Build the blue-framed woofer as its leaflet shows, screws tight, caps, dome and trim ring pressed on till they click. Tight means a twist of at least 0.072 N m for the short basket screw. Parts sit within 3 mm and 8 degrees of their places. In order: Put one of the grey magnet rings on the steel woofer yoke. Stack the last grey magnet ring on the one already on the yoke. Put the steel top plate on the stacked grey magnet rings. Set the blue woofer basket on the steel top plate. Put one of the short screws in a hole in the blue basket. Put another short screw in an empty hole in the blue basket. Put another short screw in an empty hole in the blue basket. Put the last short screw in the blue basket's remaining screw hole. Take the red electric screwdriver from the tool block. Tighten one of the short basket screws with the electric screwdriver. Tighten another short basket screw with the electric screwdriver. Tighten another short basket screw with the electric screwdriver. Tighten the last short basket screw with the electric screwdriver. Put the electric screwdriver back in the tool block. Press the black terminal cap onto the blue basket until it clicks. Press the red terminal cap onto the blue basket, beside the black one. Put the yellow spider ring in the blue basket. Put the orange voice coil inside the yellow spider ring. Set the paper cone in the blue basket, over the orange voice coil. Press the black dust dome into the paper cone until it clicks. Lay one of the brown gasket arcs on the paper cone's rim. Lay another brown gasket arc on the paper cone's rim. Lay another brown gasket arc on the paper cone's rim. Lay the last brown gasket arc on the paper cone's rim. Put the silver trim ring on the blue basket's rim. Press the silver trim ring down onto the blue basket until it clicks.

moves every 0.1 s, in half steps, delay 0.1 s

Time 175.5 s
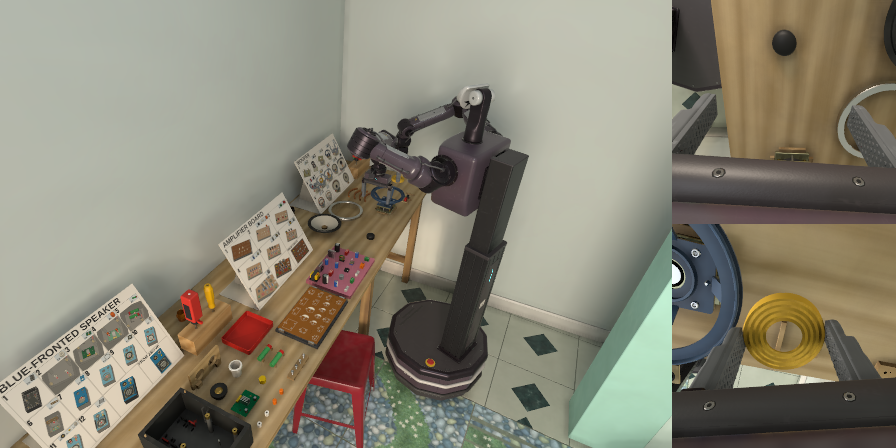C535 R589762739500600500512500599067e657662742 L550743651500600500413500548110e528647586

R481498402500470500500
R462502407500468500500
R440510428500468500500e420500470
R428524451500470500500
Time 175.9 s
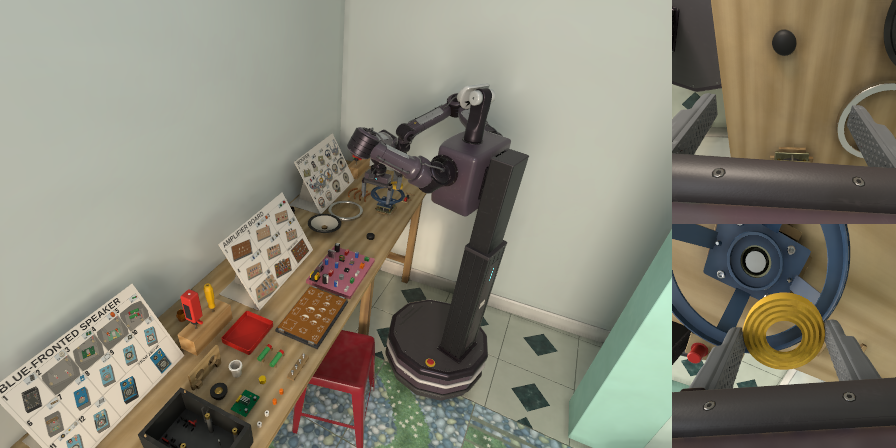C535 R583762718500600500487500599067e649661739 L550743651500600500413500549110e528647586

R445550471500474500500
R473570486500480500500
R495548497500488503500
R503514500
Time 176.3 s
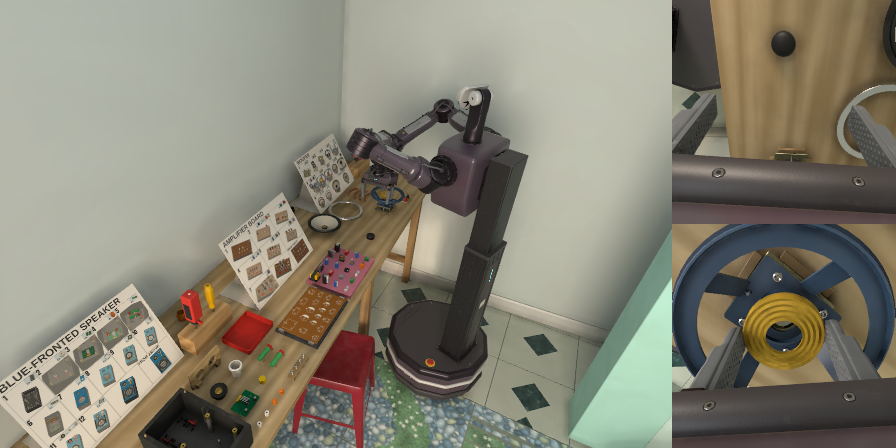C535 R572774712501600500470500595067e634666733 L550743651500600500413500549110e528647586

hold
hold
hold
hold
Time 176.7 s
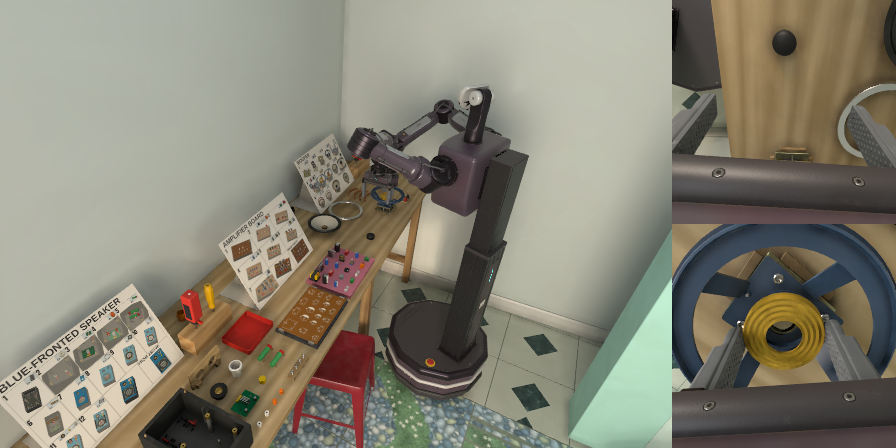C535 R573774713499600500469500595067e634667733 L550743651500600500413500549110e528647586

hold
R504500502
hold
hold
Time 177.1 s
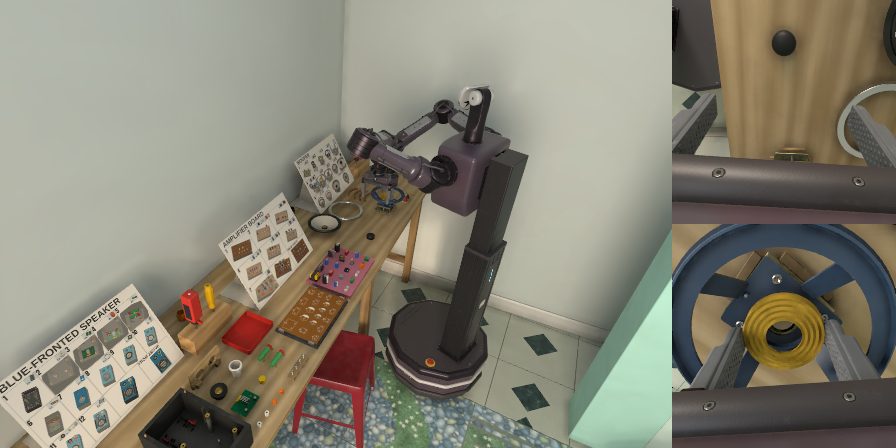C535 R573774713500600500469500595067e634667733 L550743651500600500413500548110e528647586

hold
R503508497499500498500
R505516496
R506520498
R504520499500500500500
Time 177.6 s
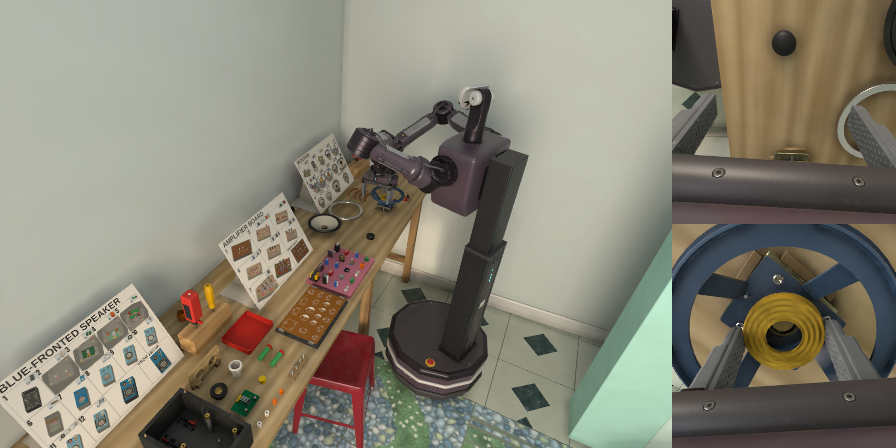C535 R573776713501600500469500595067e633668733 L550743651500600500413500549110e528647586

R502518499
R502516499
R503510497
hold
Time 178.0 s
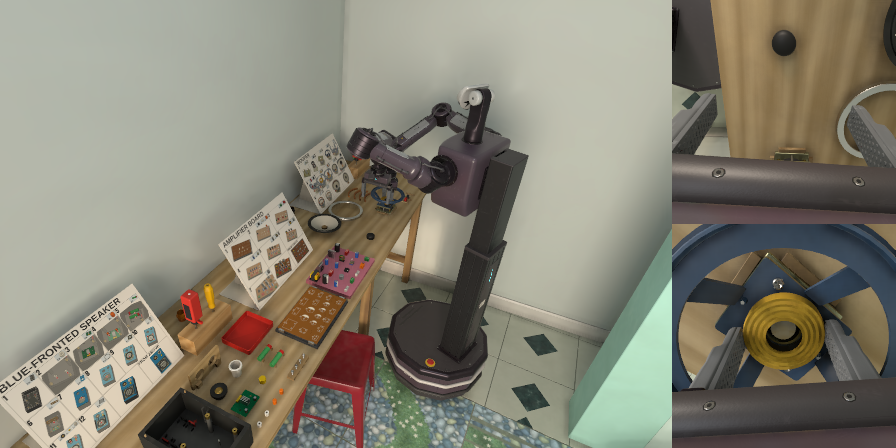C535 R573781712501600500469501595067e632671733 L550743651500600500413500548110e528647586

hold
R503500500500500500510
R503500500500500500509
hold
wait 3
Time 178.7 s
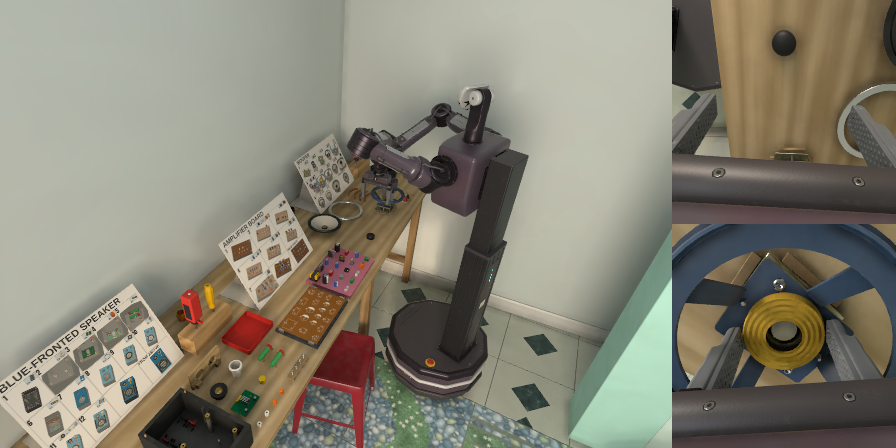C535 R573781712501600500469500595076e632671733 L550743651500600500413500548110e528647586

R502496499
R502478499
R502456499
R502436499
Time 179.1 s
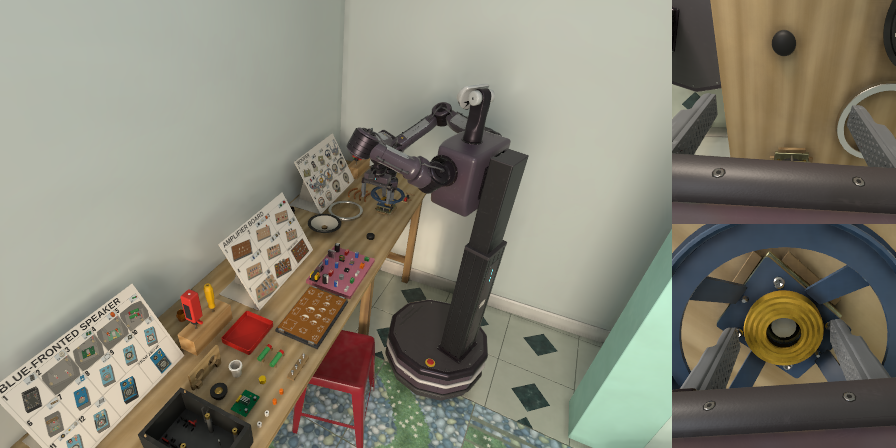C535 R573778712501600500469500595076e633670733 L550743651500600500413500549110e528647586

R503420500
R501412502e516448494
R500410500
R502410499
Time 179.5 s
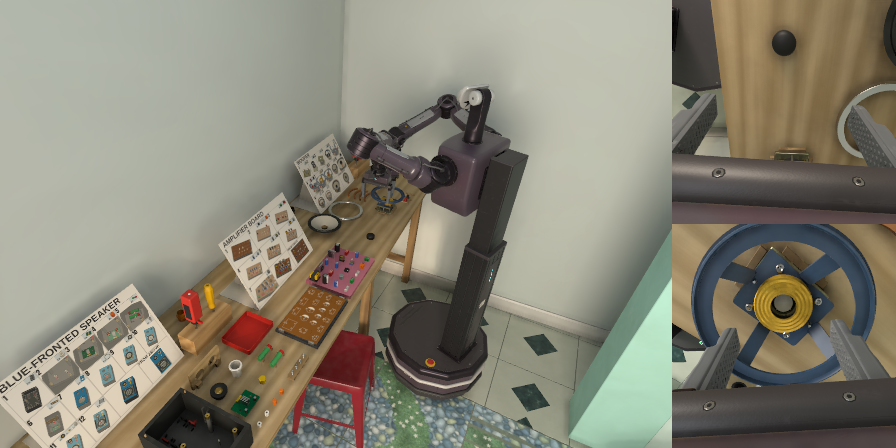C535 R573761713500600500469500595076e637660733 L550743651500600500413500549110e528647586

R502412499
R502416499
R503424500
R503454500
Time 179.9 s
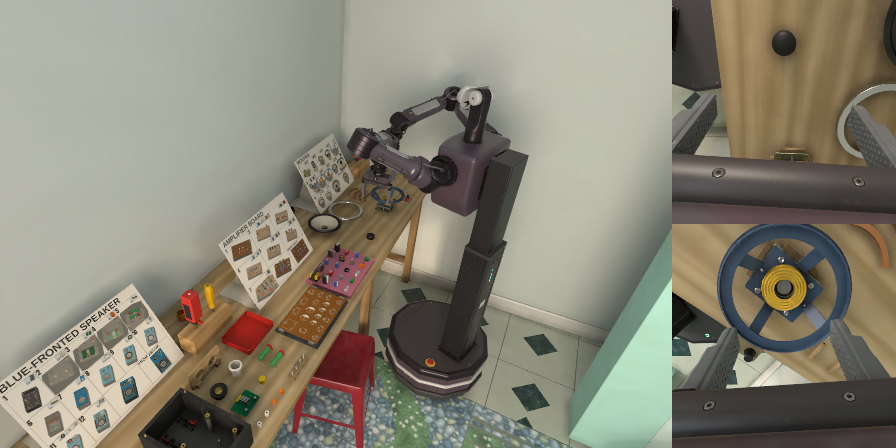C535 R573742712500600500469500595076e641650731 L550743651500600500413500548110e528647586

hold
hold
hold
hold
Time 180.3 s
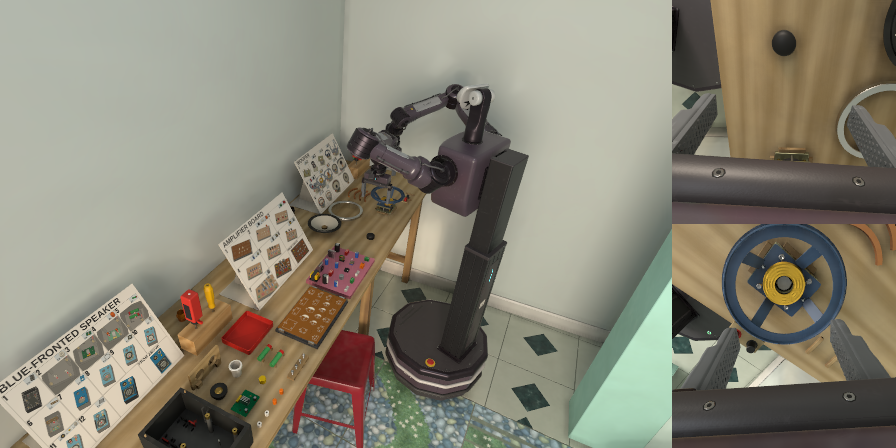C535 R573738712501600500469501595076e642648730 L550743651500600500413500548110e528647586

hold
hold
R504498499
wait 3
B497504501
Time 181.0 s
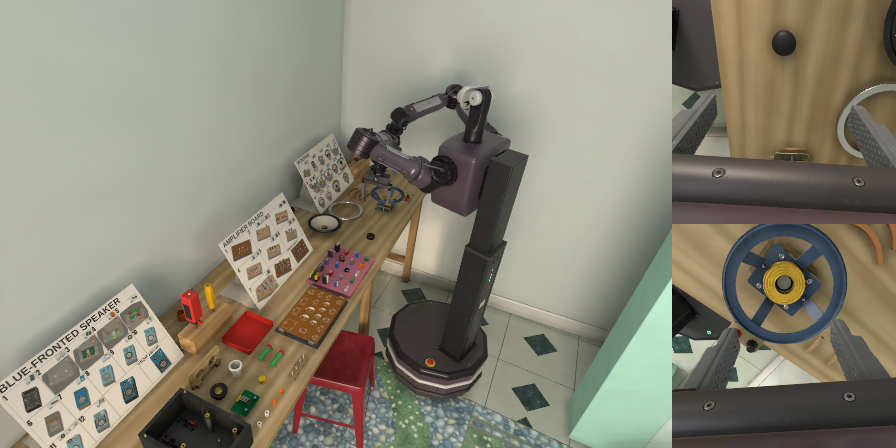C535 R573738712501600500469501595076e642648730 L550743651500600500413500549110e528647586

B491511504
B483520507
B477528510
B471534512
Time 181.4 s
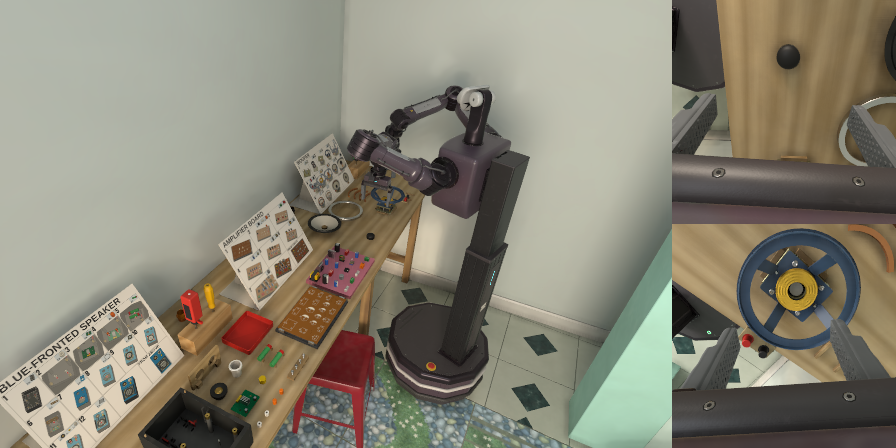C535 R571738705501600499468501595076e641648724 L550743643500600499412500547110e528647579

L499498493502500499500 B467539514
B463544515
B460548517
R502500499 L502500499 B458550518
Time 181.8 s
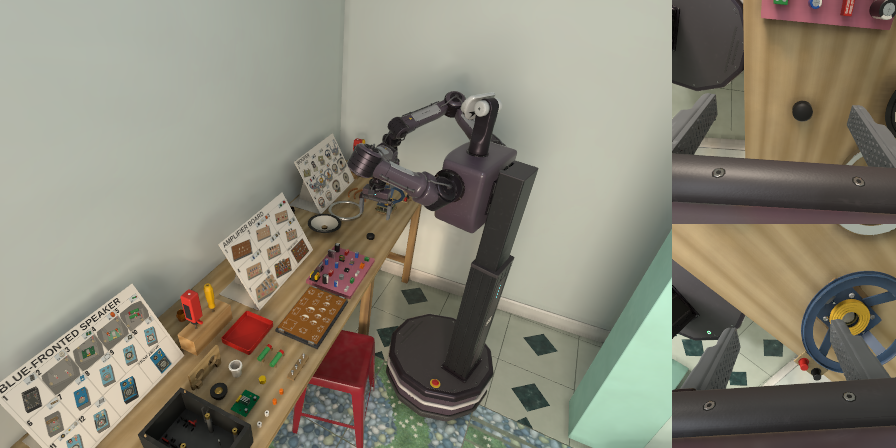C535 R565738677501600500464501593076e634648702 L547743614500600500410500543110e528647551

B458550518
B457550517
B459548517
B462545516
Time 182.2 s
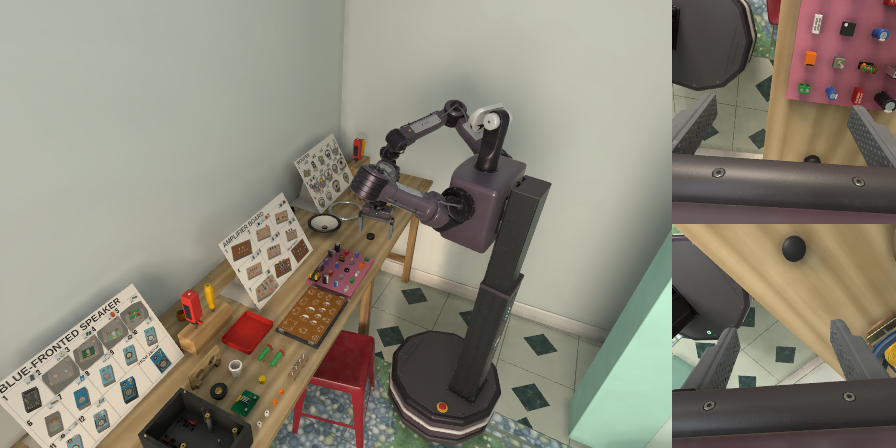C535 R560738642501600500459500591076e628648672 L545743579500600500408500538110e529647516

B465541515
B470536512
B475530510
B481523508
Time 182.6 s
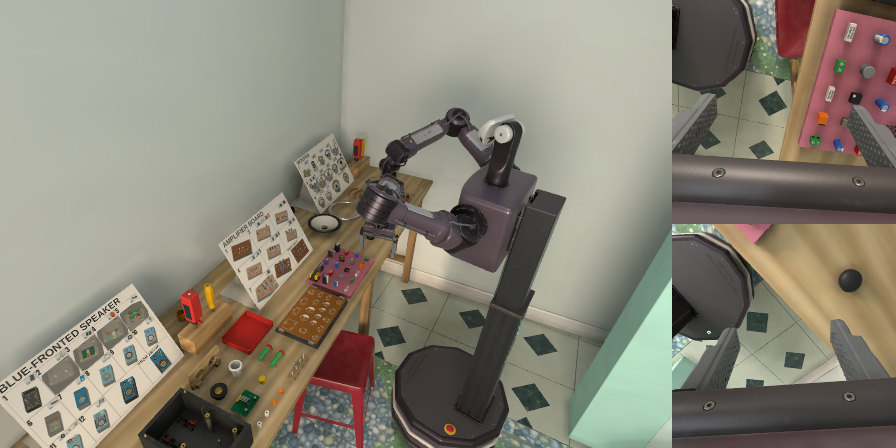C535 R557738616501600500455500589076e623648647 L545743552500600500406500534110e532647487

B487515506
B494507503
B497505501
B495510503
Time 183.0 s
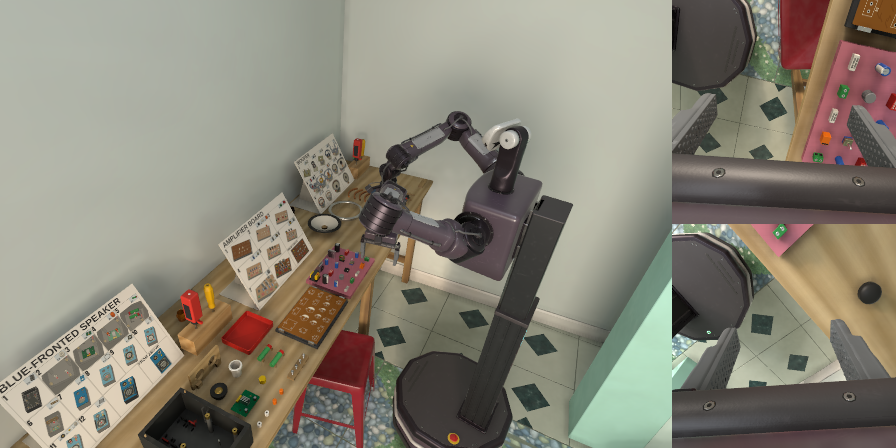C535 R557738607501600500453500588076e622648637 L545743543500600500406500533110e534647476

B490519506
B485528509
B480537511
B475544514
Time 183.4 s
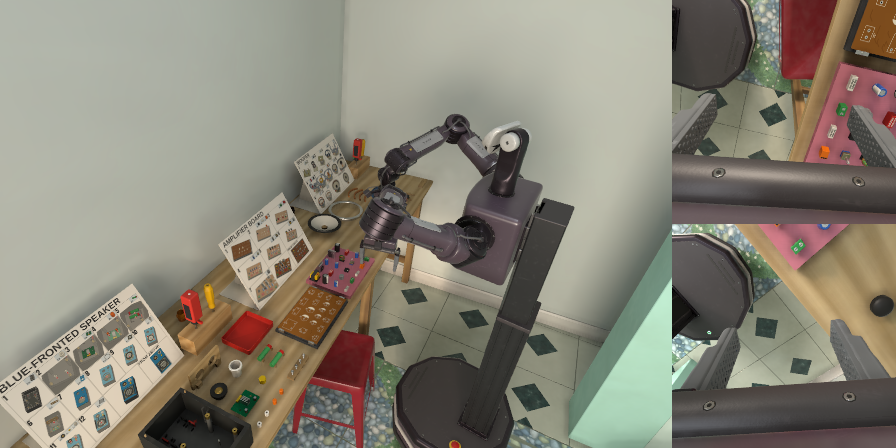C535 R554738596501600499452501588076e619648628 L544743532500600500405500531110e534647464

B472549515
B470552516
B469556518
B468557519
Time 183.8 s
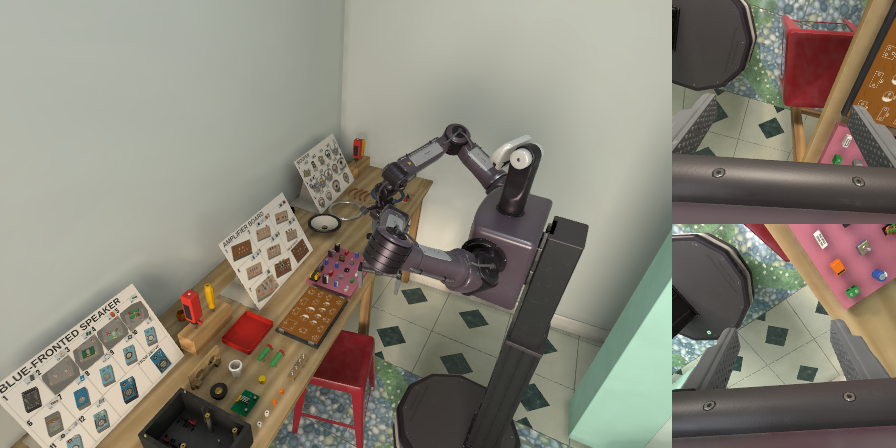C535 R549738565501600500448501585076e613648602 L541743500500600500404500526110e535647435

B468557518
B468556518
B470553517
B472549515
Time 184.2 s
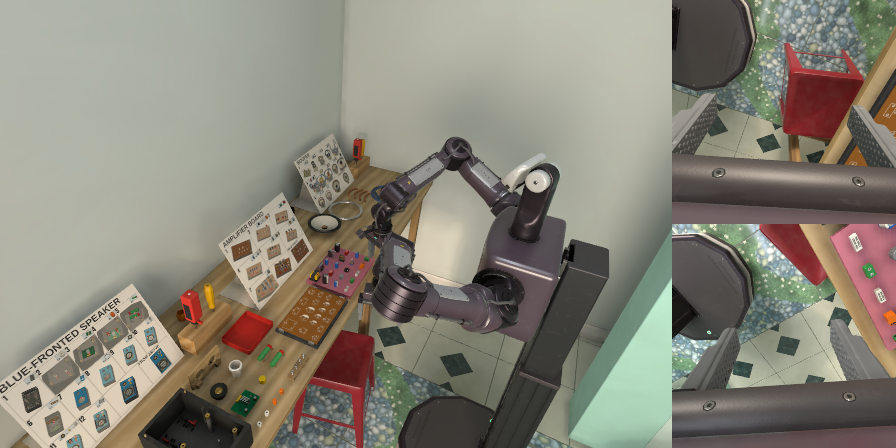C535 R544738530501600500443500582076e606648571 L540743465500600500402500521110e537647400

R504500505 B475543513
B479537512
B484529510
B489521507
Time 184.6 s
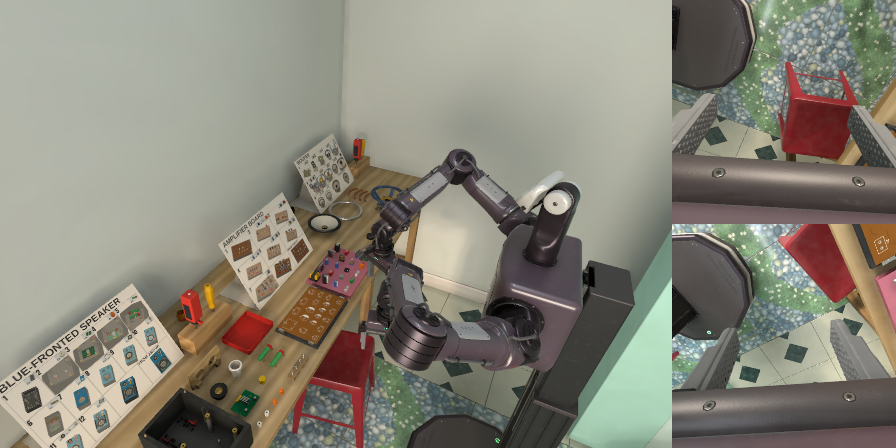C535 R542738505501600500439500580076e602648547 L541743440500600500401500517110e541647374

B494512503
B499505501
B506504502
B514508504
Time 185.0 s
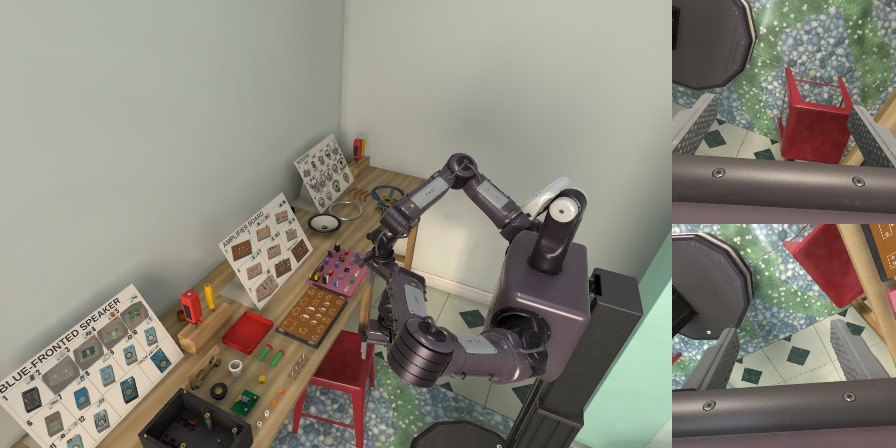C535 R541738499501600500439500579076e601648540 L541743434500600500401500516110e542647366

B522514507
B529520510
B535525512
B539529513
